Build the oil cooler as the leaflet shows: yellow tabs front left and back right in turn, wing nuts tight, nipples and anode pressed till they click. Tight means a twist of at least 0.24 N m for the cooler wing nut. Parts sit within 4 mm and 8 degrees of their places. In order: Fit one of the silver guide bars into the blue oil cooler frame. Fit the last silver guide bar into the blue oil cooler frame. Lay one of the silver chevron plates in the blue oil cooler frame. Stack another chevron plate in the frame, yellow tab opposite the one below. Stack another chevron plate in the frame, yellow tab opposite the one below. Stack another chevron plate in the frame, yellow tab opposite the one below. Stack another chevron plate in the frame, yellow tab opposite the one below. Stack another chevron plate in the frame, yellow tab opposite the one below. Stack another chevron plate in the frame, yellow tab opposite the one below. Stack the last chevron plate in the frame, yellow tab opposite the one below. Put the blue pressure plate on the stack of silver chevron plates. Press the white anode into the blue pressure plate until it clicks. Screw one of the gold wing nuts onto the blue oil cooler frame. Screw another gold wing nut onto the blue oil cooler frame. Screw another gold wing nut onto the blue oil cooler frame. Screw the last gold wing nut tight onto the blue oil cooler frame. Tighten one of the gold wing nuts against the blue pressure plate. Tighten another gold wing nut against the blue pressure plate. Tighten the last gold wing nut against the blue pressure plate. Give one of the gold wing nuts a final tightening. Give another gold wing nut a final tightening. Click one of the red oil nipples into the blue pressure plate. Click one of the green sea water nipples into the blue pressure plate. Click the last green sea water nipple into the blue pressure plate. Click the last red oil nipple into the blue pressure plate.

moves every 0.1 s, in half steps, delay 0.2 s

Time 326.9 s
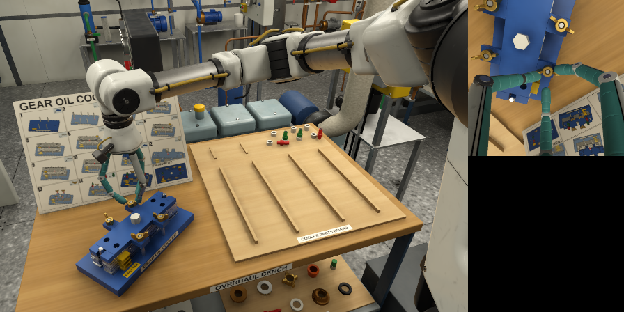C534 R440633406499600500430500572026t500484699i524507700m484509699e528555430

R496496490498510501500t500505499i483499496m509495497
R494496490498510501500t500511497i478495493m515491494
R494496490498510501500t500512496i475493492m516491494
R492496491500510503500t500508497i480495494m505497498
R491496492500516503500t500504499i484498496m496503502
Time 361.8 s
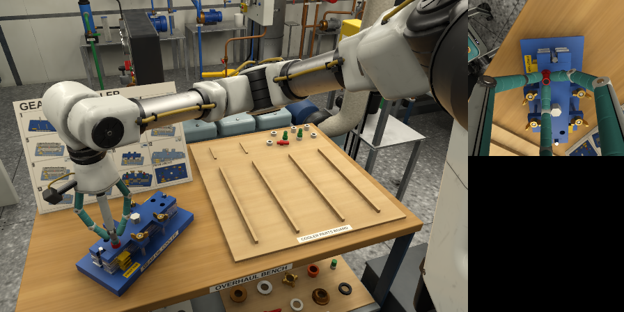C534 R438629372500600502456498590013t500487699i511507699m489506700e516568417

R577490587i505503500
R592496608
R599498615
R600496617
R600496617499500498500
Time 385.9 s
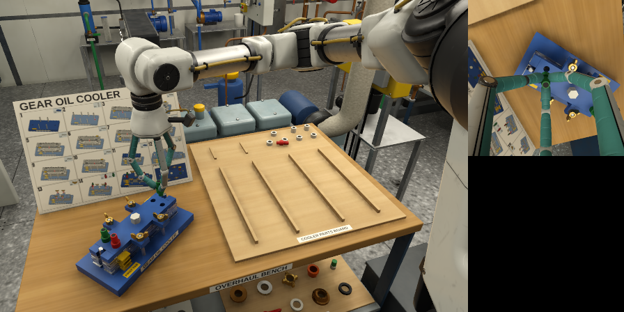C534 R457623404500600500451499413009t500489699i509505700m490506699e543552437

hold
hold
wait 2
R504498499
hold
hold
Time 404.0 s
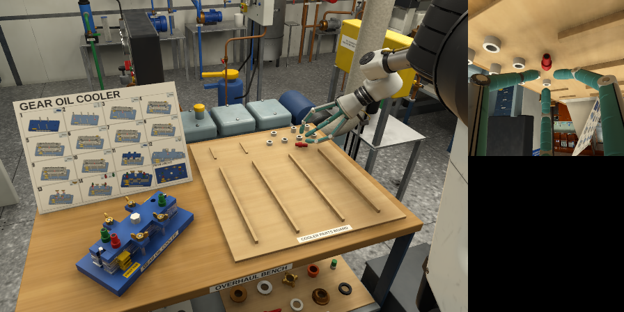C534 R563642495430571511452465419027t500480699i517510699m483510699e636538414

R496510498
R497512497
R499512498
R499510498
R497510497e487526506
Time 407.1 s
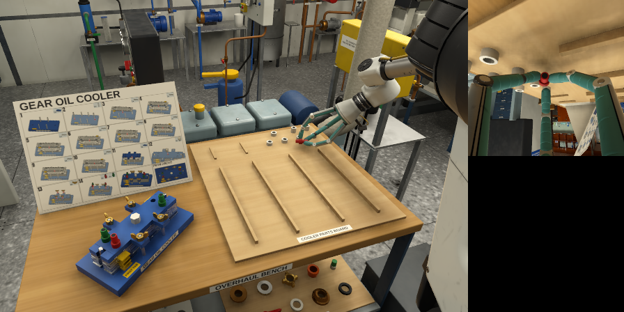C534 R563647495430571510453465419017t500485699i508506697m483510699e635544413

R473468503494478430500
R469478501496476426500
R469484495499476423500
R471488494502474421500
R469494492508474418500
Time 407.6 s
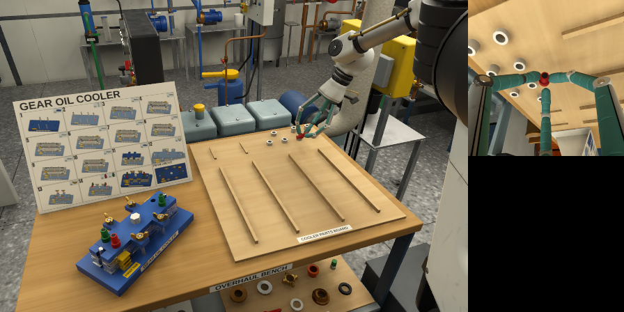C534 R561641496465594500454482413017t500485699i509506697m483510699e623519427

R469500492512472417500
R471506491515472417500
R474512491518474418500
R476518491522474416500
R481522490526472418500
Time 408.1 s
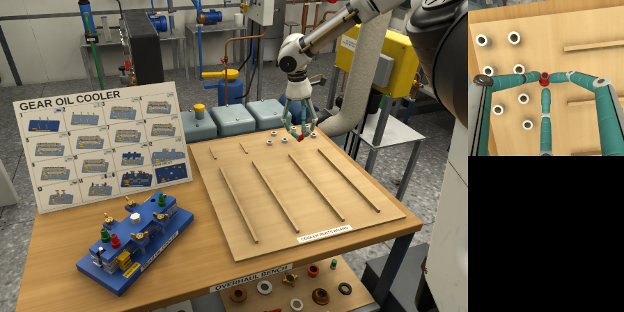C534 R559641495526596505472513405017t500485699i509506697m483510699e596511440

R484522490524476433500
R491520492
R499516496508496485500
R506510498
R505508496
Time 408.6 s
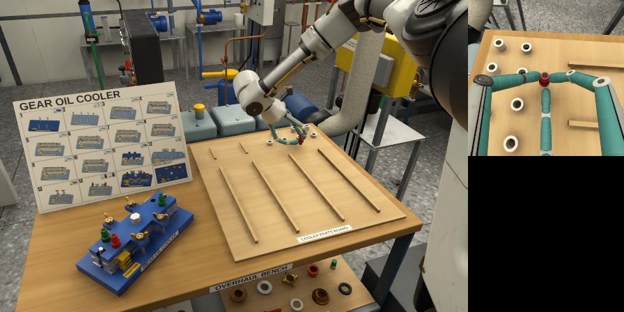C534 R558644495565572526499534406017t500485699i509506697m483510699e573529444

hold
R500502497
hold
hold
hold
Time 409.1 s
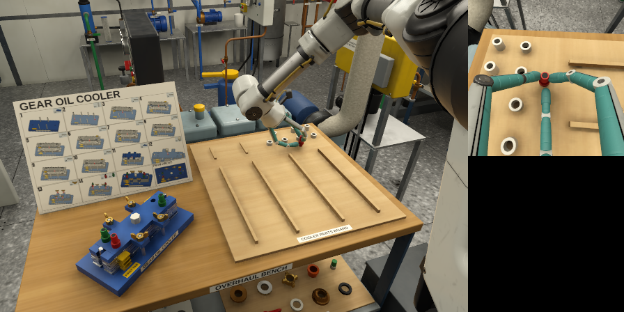C534 R558646495566571526499536407017t500485699i509506697m483510699e571531444

hold
hold
R505496496
R507496496
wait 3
Rt500496500i504502500m496502500
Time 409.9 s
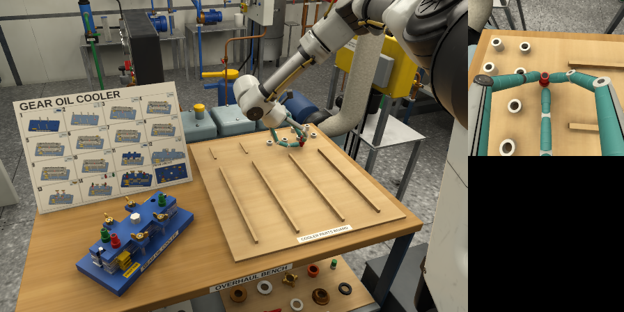C534 R559646495566571526499536407017t500485699i509506697m483510699e571531444

Rt500497499i503502499
Ri503502499
Rt500495500i504503500
Rt500494501i507504502
Ri508504502
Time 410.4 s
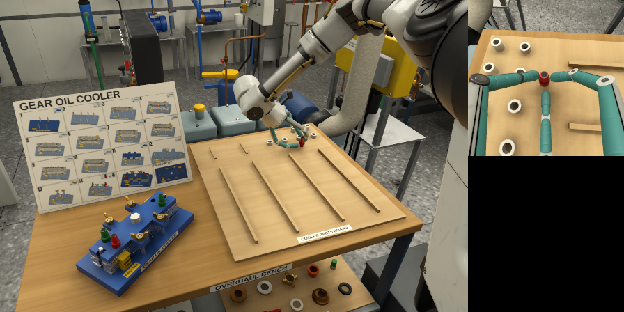C534 R559646495566571526499536407025t500482698i512508696m479512700e571531444

Rt500498501
Ri503501501
hold
Ri501500501
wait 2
R496490495t500504500i496498500m503498500
R488482492t500504499i495497499m506497499
R474468486t500501500i499499500m502499500
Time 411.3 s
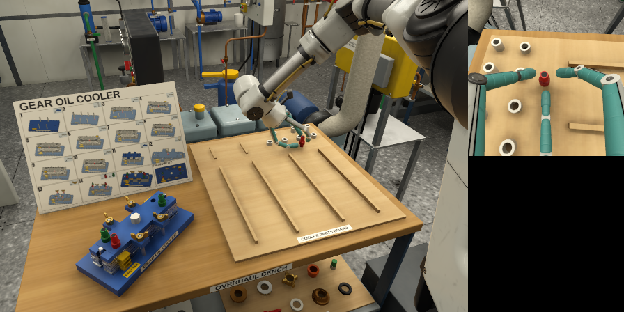C534 R559646495566571526499536407036t500476699i521512699m479512700e571531444

R469458482498500504500t500502499i498499499m503499499
R484450490489500523500t500506499i493496498m507496498
R511450501479500548500t500500501i499500500m501499500e594420492
R542458511467502577500t500503500i495497499m504497499e642392474
R559474515461502595500t500497501i504502502m495503502e659404456
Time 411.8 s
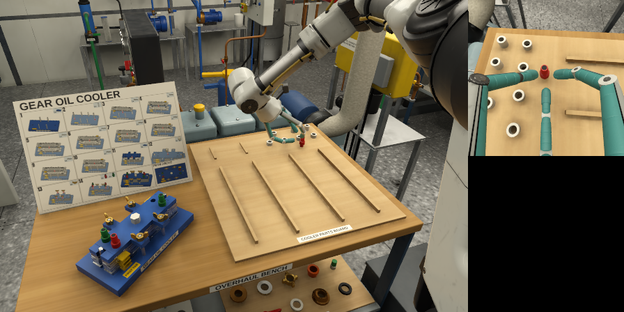C534 R553641493563574525498534406023t500481698i516509698m485509698e574528445

R556490518466502591500
R541502517476502572500
R523504511487502543500
hold
hold
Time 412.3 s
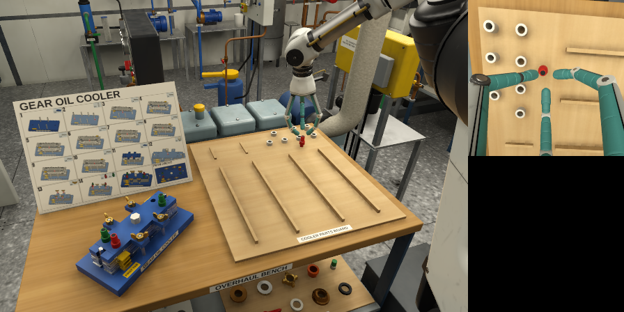C534 R559638495509600503486504401027t500480699i517510700m483510700e603509437

R499498496498500501500
hold
hold
hold
hold
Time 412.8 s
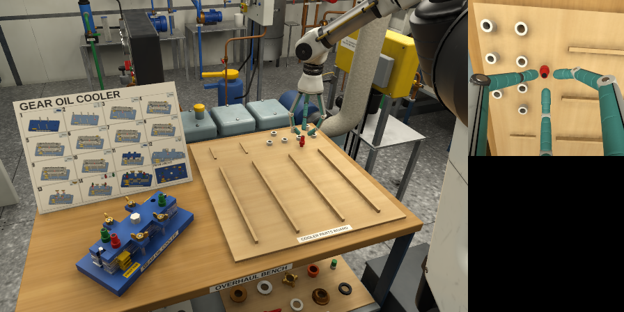C534 R560638496500600500485500401027t500480699i517510700m483510700e606509436

hold
hold
R497498497
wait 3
R500512500
R503528503
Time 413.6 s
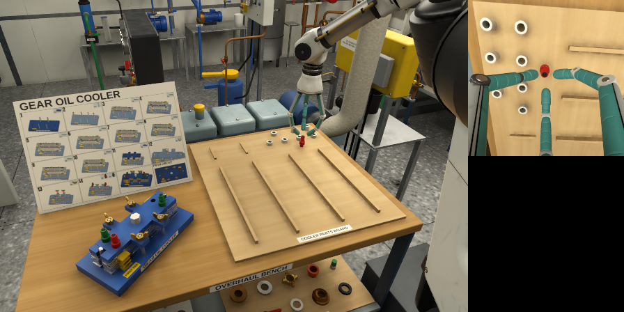C534 R560638496500600500485500401027t500480699i517510700m483510700e606510436

R503538503
R501536502
R500524497
hold
hold
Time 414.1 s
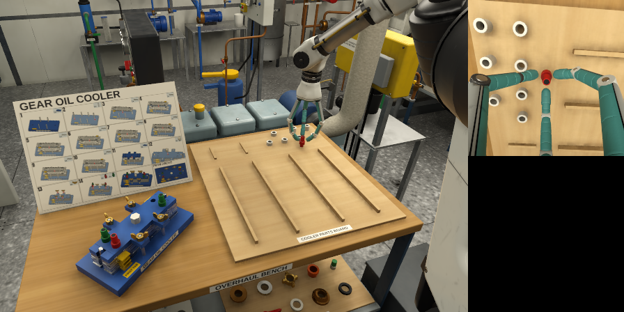C534 R560645497500600500485499401027t500480699i517510700m483510700e603512438

hold
Rt500502500i497499500m503498500
Rt500505500i495497500m505497500
hold
R500496497t500505500i495497500m505497500
Rt500505500i495497500m505497500
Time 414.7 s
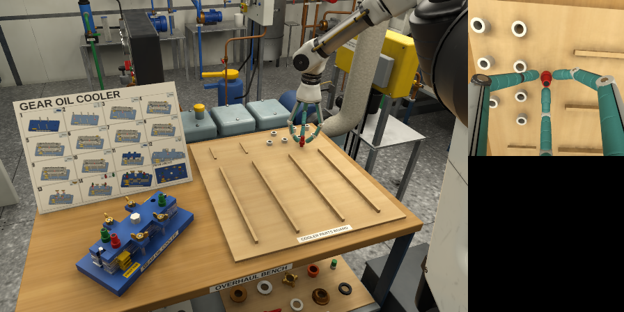C534 R560646497500600500485500401024t500481699i516509700m484509700e602513438

Rt500505500i495497500m505497500
Rt500505500i499500500m501499500
Rt500503498i494497497m506497497
Rt500507497i489494495m511493495
Ri488492495m512493495
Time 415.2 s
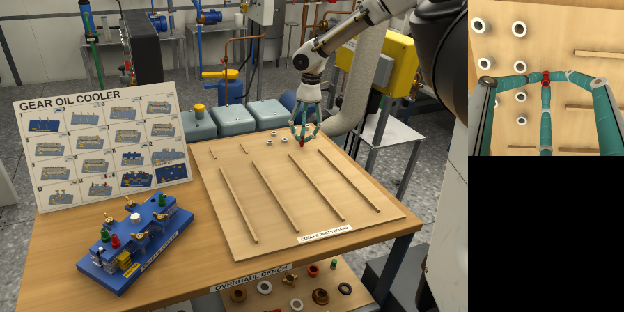C534 R560646497500600500485500401011t500488700i510506700m490506701e602513438

R499494496i489494496
R499478496
R499456496
R498428494502496499500
R494404490502492499500
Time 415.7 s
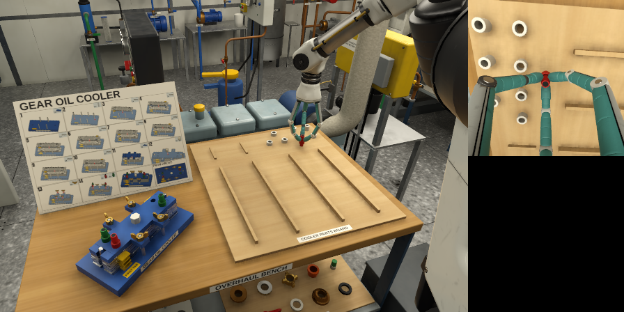C534 R560645497500600500485500401009t500489699i509505699m491505699e602512438

R476386476500486500500
R454382460498482501500e532476479
R425410436500478500500e515486490
R400446417500476500500e493500504
R384478405499476498500e472510517
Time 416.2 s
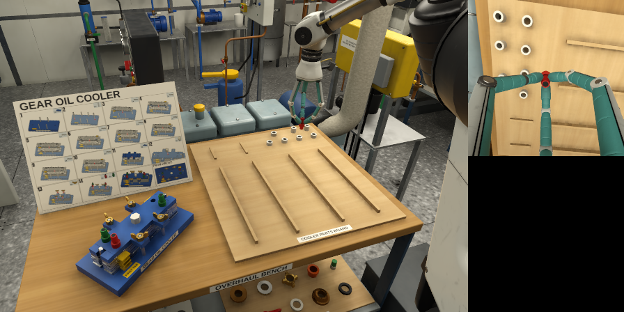C534 R556625493500600500492500400009t500489699i509505699m491505699e611505433

R380492403499476498500
R379496402500474500500
R380498400498474501500
R380498400498472501500
R380498400498472501500
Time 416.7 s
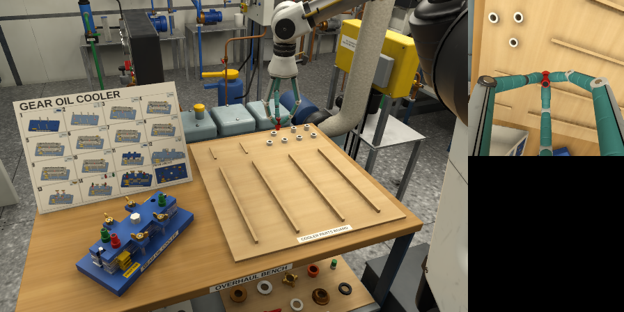C534 R535618476501600501509501400009t500489699i509505699m491505699e607505435

R380498400498472501500
R380498400498472501500
R383498401500472500500
R383498401500474500500
R382498399500474500500
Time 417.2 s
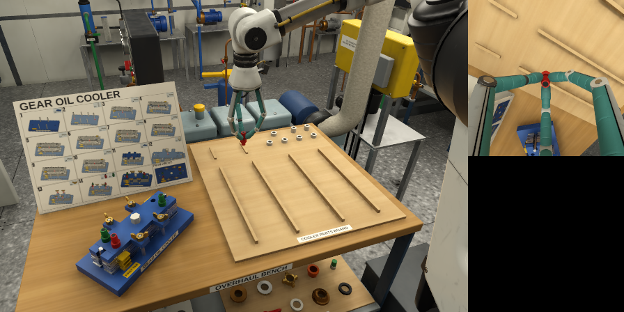C534 R505618452500600500532500405009t500489699i509505699m491505699e591513441

R380498400498474501500
R380496400500474503500
R383496401501476502500
R384498402501478502500e375554485
R388502404500480500500e377544478
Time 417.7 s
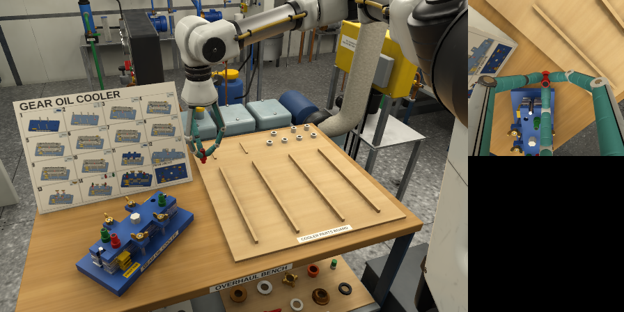C534 R478618430500600500551500414009t500489699i509505699m491505699e567527445

R398508414501482502500e388538473
R418516428501486502500
R448528453501490502500
R476534476
R495526491
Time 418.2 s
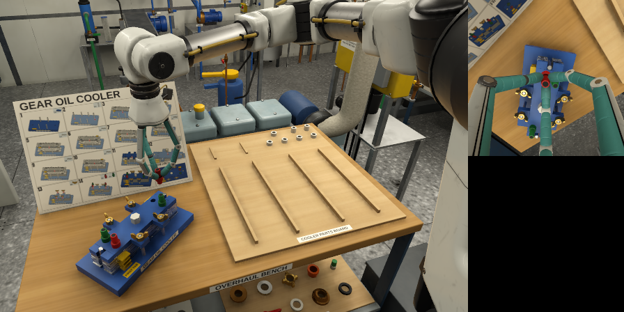C534 R455619412500600500563500422009t500489699i509505699m491505699e540538440

hold
hold
hold
hold
hold
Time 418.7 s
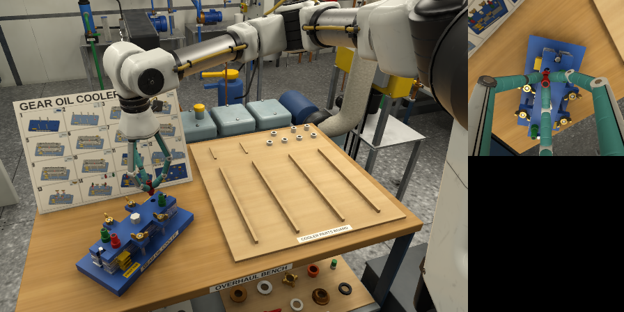C534 R450625407500600501565501424009t500489699i509505699m491505699e536541438

R503498497
R504498499
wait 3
Rt500509497i488493495m513493495
R505500496498500501500i487492494m514493494
R505504496497500503500t500510496
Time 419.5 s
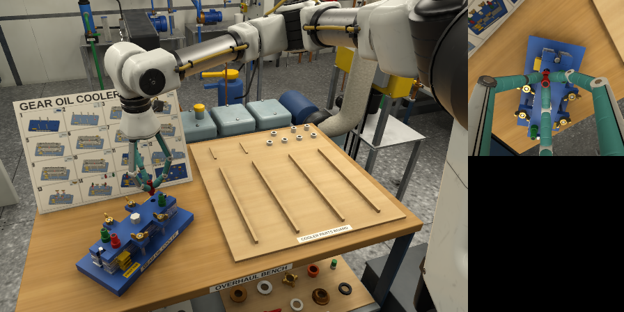C534 R450625408500600501565501424009t500489699i509505699m491505699e537541438

R506508498497500503500i486492494m514492494
R504510499497500503500
R503510497
R503510497
R502510496
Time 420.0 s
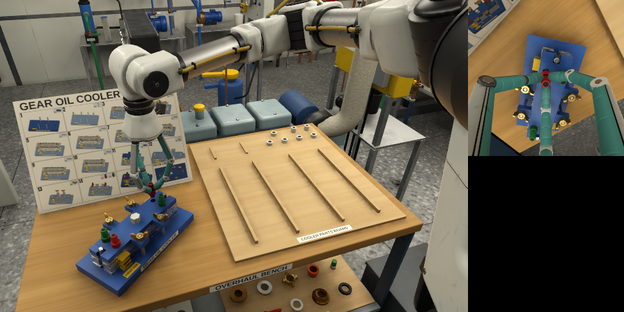C534 R451627407498600499565500424008t500489698i509505699m491505699e538541439

R502510496
R502508496
R503506497
R502506499
R502506499
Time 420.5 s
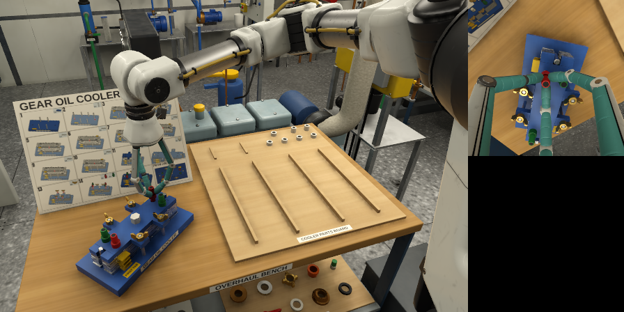C534 R451629407498600498565500424008t500489698i509505699m491505699e538542438

R502506499
R503506497
R503504497
hold
hold
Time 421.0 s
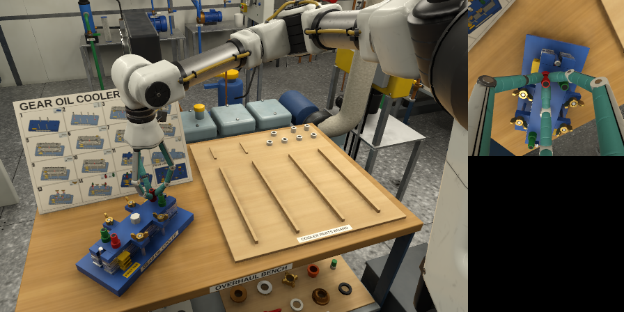C534 R451632407498600498565500424008t500489698i509505699m491505699e538542438

hold
R503504497
R503510497
R503514497
R503518497
R503524497
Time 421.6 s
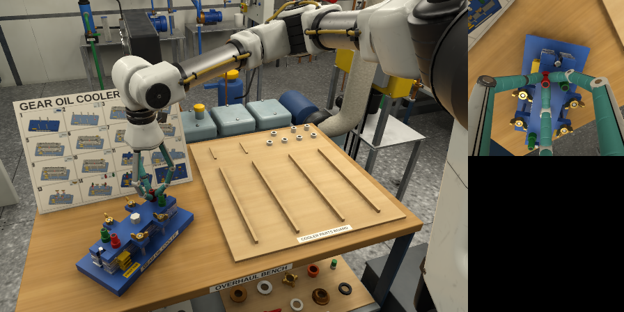C534 R451632407498600498565500424008t500489698i509505699m491505699e538543438

R503528497
hold
hold
R504516499
R504506499
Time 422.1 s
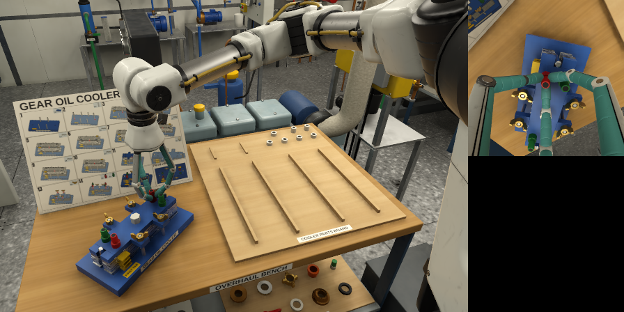C534 R451633407497600499565501424008t500489698i509505698m492505698e538543438

R504496499
R504486499
hold
R503488497
hold
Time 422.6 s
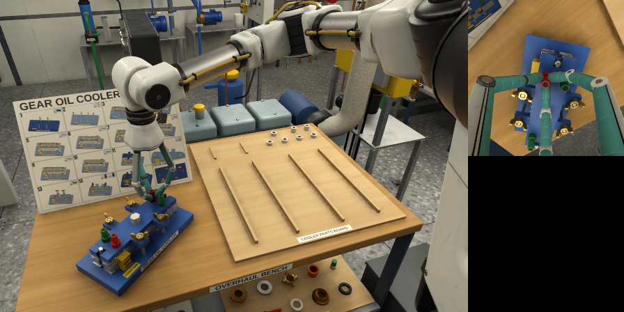C534 R451632407498600498565500424008t500489698i509505699m491505699e538543438

hold
Rt500505498i493496497m508496497
R503488497t500501500i499500500m499500500
Rt500499500i501500500
R503484497t500498500i501501500m499501500
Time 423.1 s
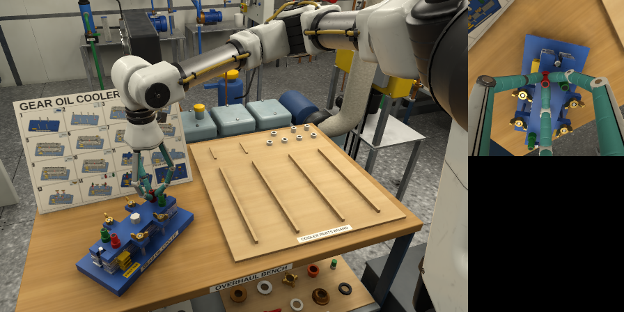C534 R451632407498600498565500424009t500488698i509505699m491505699e538543438

R503474497t500498500i502501500m499501500
R503456497t500498500i502501500m498501500
R506428495t500493501i507504500m493504500
R513404491502500499500i507504500
R534386478
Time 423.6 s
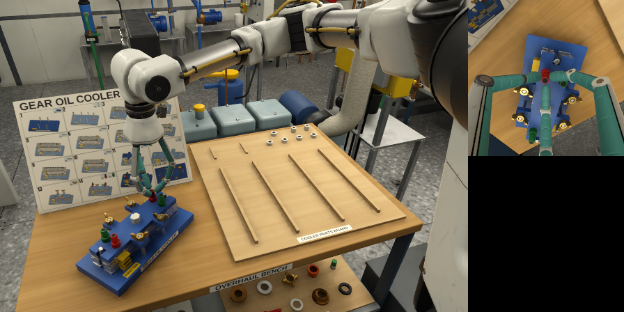C534 R451629407498600499565500424014t500486699i511506699m488506700e539541439

R559386467
R579406457502500496500i501501500
R586434456
R573460459
R554474468
